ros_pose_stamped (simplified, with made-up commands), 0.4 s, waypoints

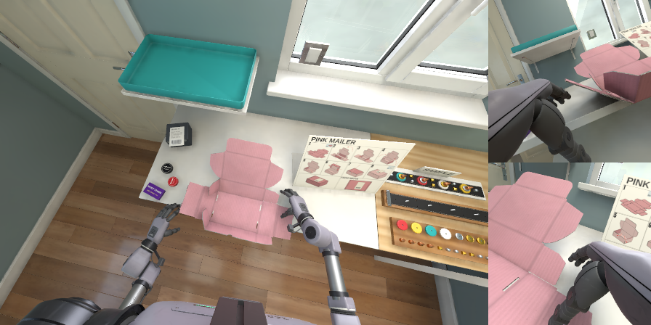R 344 -166 817, 9 39 -92, 99 2 11, 96, tips 15 -12 123, 26 105 124, 5 106 125, -16 106 122, -40 102 103. L 219 316 812, 50 -35 -79, -84 4 -54, 96, tips 15 12 123, 26 -106 124, 5 -106 125, -16 -106 122, -40 -102 103. Base. Head 7 69. Camera 215 7 1644, 36 4 -93, 12 -99 0
right_pose: {position: {x: 0.3444, y: -0.1663, z: 0.8171}, orientation: {x: -0.678, y: -0.706, z: -0.174, w: 0.103}}
right_gripper: {position: 0.0960}
right_thumb: {thumb_x: 0.0146, thumb_y: -0.0120, thumb_z: 0.1230}
right_index: {index_x: 0.0259, index_y: 0.1051, index_z: 0.1241}
right_middle: {middle_x: 0.0050, middle_y: 0.1064, middle_z: 0.1254}
right_ring: {ring_x: -0.0161, ring_y: 0.1063, ring_z: 0.1216}
right_little: {little_x: -0.0397, little_y: 0.1021, little_z: 0.1031}
left_pose: {position: {x: 0.2191, y: 0.3158, z: 0.8119}, orientation: {x: -0.620, y: 0.716, z: -0.312, w: 0.078}}
left_gripper: {position: 0.0960}
left_thumb: {thumb_x: 0.0147, thumb_y: 0.0123, thumb_z: 0.1228}
left_index: {index_x: 0.0259, index_y: -0.1057, index_z: 0.1243}
left_middle: {middle_x: 0.0050, middle_y: -0.1063, middle_z: 0.1250}
left_ring: {ring_x: -0.0161, ring_y: -0.1062, ring_z: 0.1220}
left_little: {little_x: -0.0397, little_y: -0.1020, little_z: 0.1031}
base: {forward: 0.0000, left: 0.0000, turn_left: 0.000}
head: {pan: 0.121, tilt: 1.201}

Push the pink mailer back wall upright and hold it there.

right_pose: {position: {x: 0.3397, y: -0.1365, z: 0.8036}, orientation: {x: -0.692, y: -0.695, z: -0.171, w: 0.095}}
right_thumb: {thumb_x: 0.0148, thumb_y: -0.0114, thumb_z: 0.1233}
right_index: {index_x: 0.0260, index_y: 0.1052, index_z: 0.1241}
right_middle: {middle_x: 0.0050, middle_y: 0.1065, middle_z: 0.1254}
right_ring: {ring_x: -0.0163, ring_y: 0.1061, ring_z: 0.1216}
right_little: {little_x: -0.0397, little_y: 0.1029, little_z: 0.1030}
left_pose: {position: {x: 0.2191, y: 0.3162, z: 0.8119}, orientation: {x: -0.619, y: 0.716, z: -0.312, w: 0.078}}
left_thumb: {thumb_x: 0.0148, thumb_y: 0.0127, thumb_z: 0.1233}
left_index: {index_x: 0.0263, index_y: -0.1059, index_z: 0.1243}
left_middle: {middle_x: 0.0050, middle_y: -0.1065, middle_z: 0.1249}
left_ring: {ring_x: -0.0165, ring_y: -0.1063, ring_z: 0.1220}
left_little: {little_x: -0.0392, little_y: -0.1016, little_z: 0.1037}
